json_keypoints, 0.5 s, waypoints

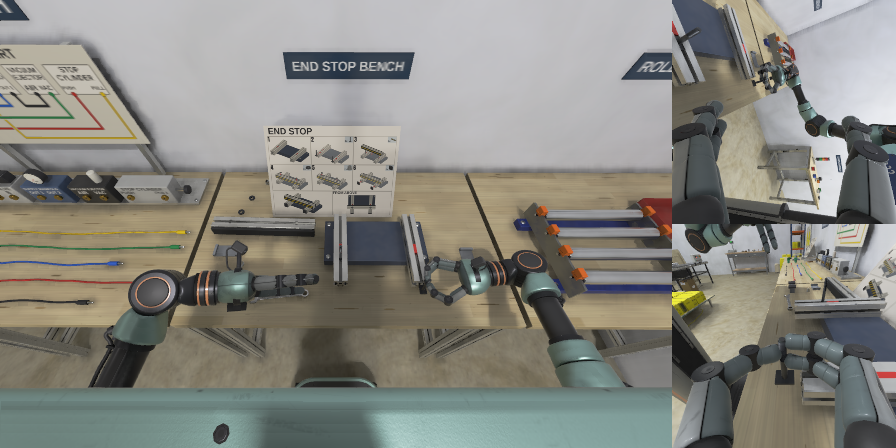R 381 -226 960, -4 97 -24, 100 4 0, 2, tips 0 -11 129, 12 8 130, -12 8 130. L 317 63 1111, 16 -96 -24, -30 -28 91, 126, tips 0 75 145, 12 -74 147, -12 -74 147. Base. Head 0 54. Camera 125 -1 1572, 58 0 -81, 0 -100 0
{"right": {"points": [385.2, -342.2, 988.6, 369.7, -226.3, 959.7, 391.3, -225.4, 959.7], "thumb": [0.0, -10.9, 129.0], "index": [11.5, 7.9, 130.5], "middle": [-11.5, 7.8, 130.1]}, "left": {"points": [298.5, 177.7, 1139.4, 295.3, 42.4, 1177.3, 339.3, 82.9, 1044.0], "thumb": [0.0, 75.1, 145.5], "index": [11.5, -74.0, 146.6], "middle": [-11.5, -74.0, 146.6]}, "base": [0.0, 0.0, 0.000], "head": [-0.001, 0.948]}

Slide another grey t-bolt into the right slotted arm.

{"right": {"points": [401.3, -341.6, 989.6, 386.6, -225.9, 959.7, 406.6, -225.1, 959.7], "thumb": [0.0, -3.0, 124.3], "index": [11.5, 0.2, 126.4], "middle": [-11.5, 1.0, 126.2]}, "left": {"points": [298.4, 177.7, 1139.3, 295.2, 42.5, 1177.4, 339.2, 82.9, 1044.0], "thumb": [0.0, 75.2, 145.4], "index": [11.5, -74.1, 146.5], "middle": [-11.5, -74.1, 146.5]}, "base": [-0.2, -0.1, 0.000], "head": [-0.003, 0.947]}
